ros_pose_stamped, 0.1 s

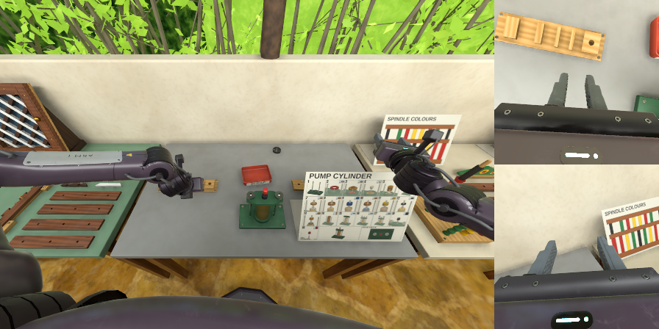R 617 -423 358, 96 -24 -17, -24 -97 0, 61. L 489 262 153, 49 11 -87, 21 -98 0, 26. Base. Camera 134 8 711, 67 7 -74, 10 -99 0
right_pose: {position: {x: 0.6175, y: -0.4233, z: 0.3575}, orientation: {x: 0.760, y: -0.094, z: 0.639, w: 0.078}}
right_gripper: {position: 0.0611}
left_pose: {position: {x: 0.4891, y: 0.2624, z: 0.1532}, orientation: {x: -0.961, y: -0.101, z: -0.258, w: 0.028}}
left_gripper: {position: 0.0256}
base: {forward: 0.0000, left: 0.0000, turn_left: 0.000}

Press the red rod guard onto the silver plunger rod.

right_pose: {position: {x: 0.6176, y: -0.4237, z: 0.3572}, orientation: {x: 0.760, y: -0.094, z: 0.638, w: 0.078}}
left_pose: {position: {x: 0.4924, y: 0.2802, z: 0.1466}, orientation: {x: -0.959, y: -0.118, z: -0.257, w: 0.033}}
